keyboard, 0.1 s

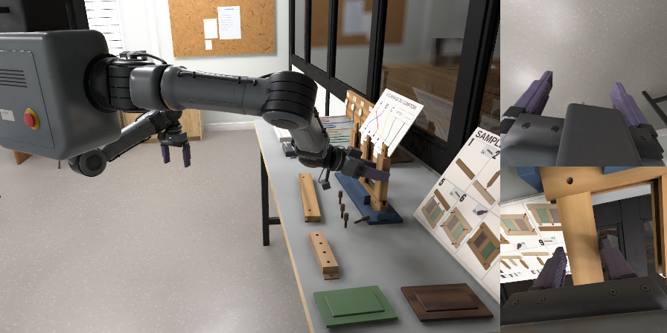R 356 441 1030, 94 34 6, -6 0 100, 56. L -312 544 1445, 0 100 0, 87 0 -50, 94. Base. Camera 578, -1 37 93, 100 4 0

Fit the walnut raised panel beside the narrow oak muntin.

R> a7 r2 s1
